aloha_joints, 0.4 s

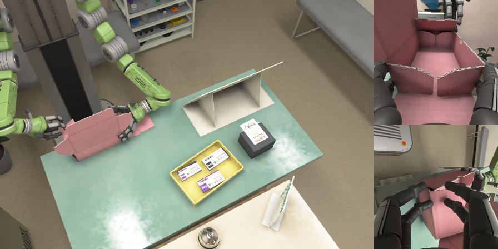R joints 15 -38 82 51 96 -139 -42, 394 -114 940, -9 69 -72, 4 73 69, 32, tips 19 -24 147, 18 24 147, -18 23 146, -18 -13 142. L joints 23 -2 33 44 123 -135 30, 452 106 898, 3 -98 -21, -100 -3 0, 126, tips 19 78 142, 18 -80 141, -18 -81 141, -18 80 141. Torso joints 775. Base. Camera 1343 -23 2266, -46 26 -85, 46 89 3
[0.400, -0.035, 0.573, 0.761, 2.139, -2.359, 0.527, 1.00, 0.019, 0.078, 0.142, 0.018, -0.080, 0.141, -0.018, -0.081, 0.141, -0.018, 0.080, 0.141, 0.258, -0.657, 1.429, 0.883, 1.676, -2.430, -0.731, 0.25, 0.019, -0.024, 0.147, 0.018, 0.024, 0.147, -0.018, 0.023, 0.146, -0.018, -0.013, 0.142, 0.775, 0.000, 0.000, 0.000]

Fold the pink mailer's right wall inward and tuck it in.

[0.390, -0.030, 0.570, 0.758, 2.134, -2.355, 0.526, 1.00, 0.019, 0.057, 0.149, 0.018, -0.047, 0.149, -0.018, -0.042, 0.150, -0.018, 0.047, 0.149, 0.198, -0.646, 1.399, 0.924, 1.573, -2.385, -0.728, 0.41, 0.019, -0.034, 0.147, 0.018, 0.034, 0.147, -0.018, 0.034, 0.146, -0.018, -0.060, 0.146, 0.774, 0.000, 0.000, 0.000]
